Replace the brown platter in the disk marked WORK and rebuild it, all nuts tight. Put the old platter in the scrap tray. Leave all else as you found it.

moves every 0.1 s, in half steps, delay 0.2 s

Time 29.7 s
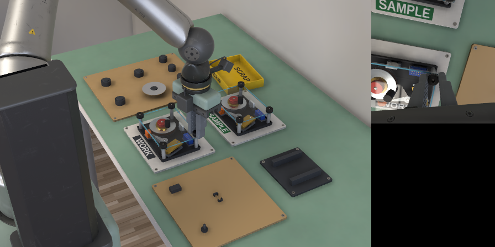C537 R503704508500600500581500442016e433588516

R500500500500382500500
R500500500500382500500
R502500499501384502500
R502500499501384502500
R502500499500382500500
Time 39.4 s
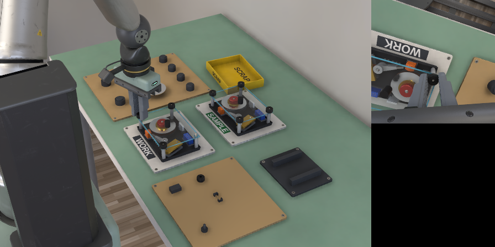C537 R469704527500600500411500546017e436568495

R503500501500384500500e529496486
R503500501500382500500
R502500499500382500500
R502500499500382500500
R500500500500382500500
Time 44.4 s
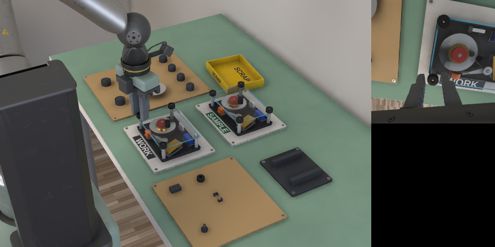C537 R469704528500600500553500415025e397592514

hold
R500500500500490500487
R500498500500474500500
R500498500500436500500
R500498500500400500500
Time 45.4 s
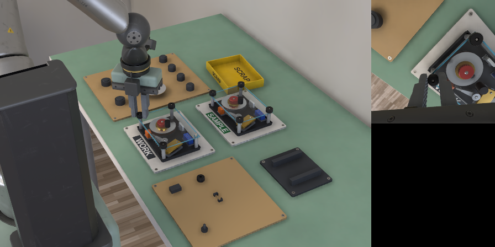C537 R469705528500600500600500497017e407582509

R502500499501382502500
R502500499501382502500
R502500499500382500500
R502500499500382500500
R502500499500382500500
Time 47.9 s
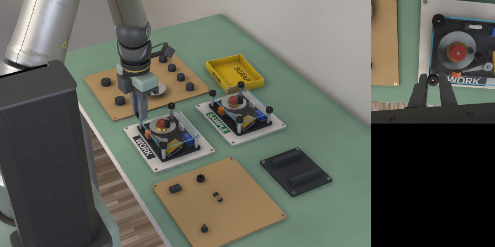C537 R469704528500600500575500434017e459568483

hold
hold
R502500499500510500510
R502500499500528500508
R499500498500566500500
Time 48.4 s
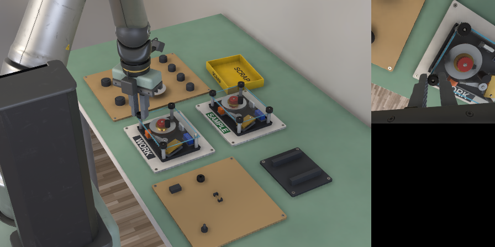C537 R469704528500600500587500450022e460568483

R497500499500600500500
R498500501500614500500
R500500500500618500500
R500500500500618500500
R500500500500618500500
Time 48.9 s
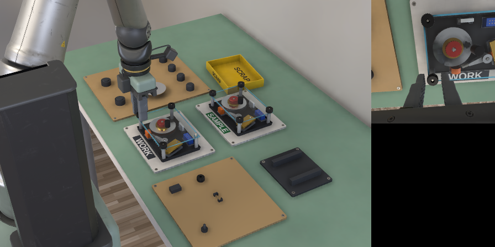C537 R469704527500600500526500403025e453567486

R500500500499618498500
R500498500499618498500
R500500500500616500500
R500500500500616500500
R500500500500618500500
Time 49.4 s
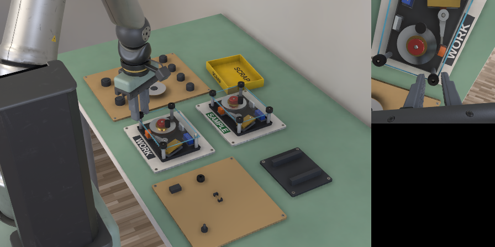C537 R469704527500600500424500435025e444567490

R498500501500618500500
R500502500500618500500
R500500500500616500500
R500500500500616500500
R500500500500618500500
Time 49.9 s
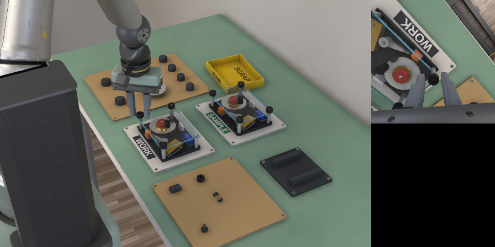C537 R469704528500600500409500541025e434568495

R500500500500616500500
R500500500500616500500e453516524
R500500500500618500500
R500500500500618500500
R500500500500616500500
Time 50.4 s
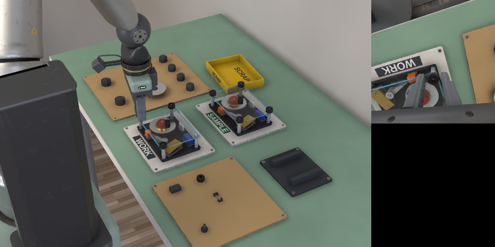C537 R469704528500600500497500600025e423572501

R500502500500616500500
R500500500500618500500
R499500498500618500500
R500500500500618500500
R500500500498618501500
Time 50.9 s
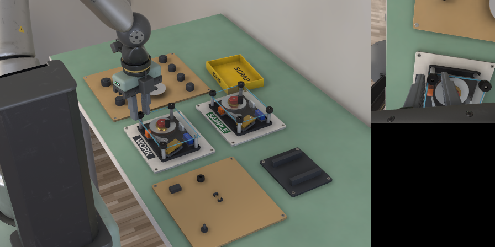C537 R469704527500600500589500546025e411579506

R500500500497618499500
R500502500499616498500e454540522
R500502500502616499500
R500500500500610500500
R500500500500568500500
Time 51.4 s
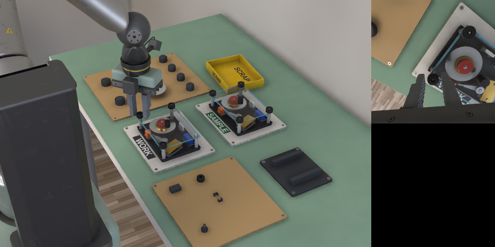C537 R469704528500600500581500441025e400589512

R498500501500524500500
hold
hold
R502500499500488500487
R502500499500474500500
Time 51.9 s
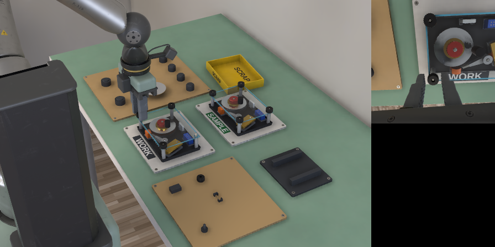C537 R469704528500600500549500413025e398591513

R500500500500438500500
R500500500500400500500e523474488
R500500500500384500500
R500500500500382500500
R502500499500384500500
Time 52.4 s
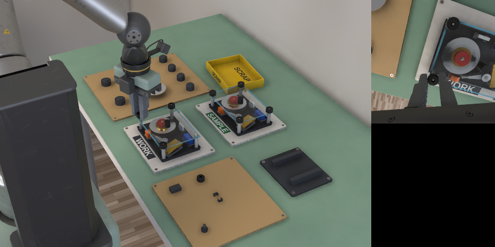C537 R469704528500600500589500454017e403586511

R502500499500384500500
R502500499500382500500
R502500499500382500500
R502500499500382500500
R502500499501382502500
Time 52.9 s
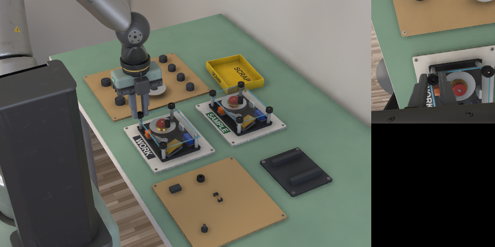C537 R469704528500600500581499559017e415576505

R502500499498382501500
R502500499500382500500e536484482
R502500499500382500500
R502500499500382500500
R502500499500384500500
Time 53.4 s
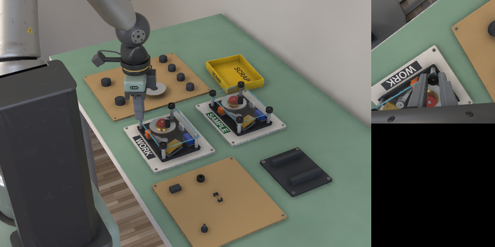C537 R469704527500600500481500598017e426571499

R502500499500384500500
R502500499500382500500
R502500499498382501500
R502500499500382500500
R502500499500382500500
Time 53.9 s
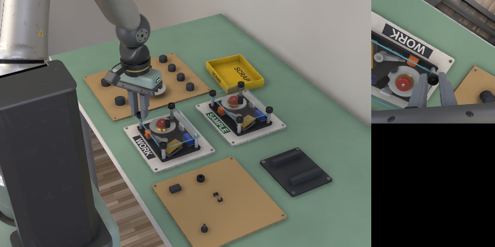C537 R469704527500600500403500526017e437568494

R502500499500382500500
R500500500500384500500
R500500500500384500500
R500500500500382500500
R500500500500382500500
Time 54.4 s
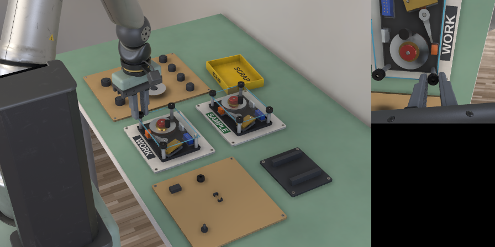C537 R469704527500600500435500424017e447567489

R500500500500382500500
R500500500500384500500e529502486
R500500500500384500500
R500500500500382500500
R502500499501390502500
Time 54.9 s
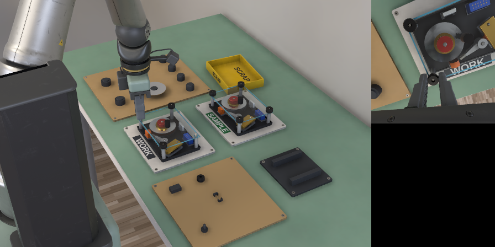C537 R469704528501600500540500408017e455567484

R502500499498434501500
R502500499500478500500
hold
hold
R502500499500512500510
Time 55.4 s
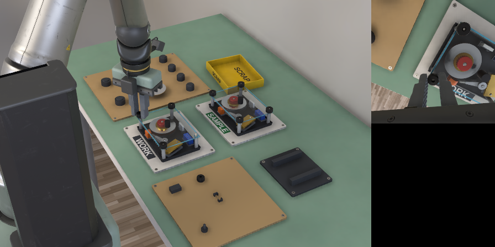C537 R469704528500600500587500451017e461568482

R502500499500528500508
R500502500500564500500
R498502501498600501500
R498500501498614501500
R500500500499616498500e458496520
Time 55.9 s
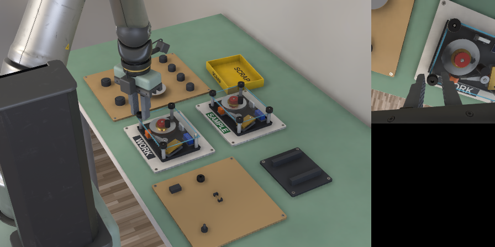C537 R469704527500600500565500424025e457567484

R500500500499618498500
R500500500500618500500
R502500499500616500500
R500500500499616498500
R498500501499616498500
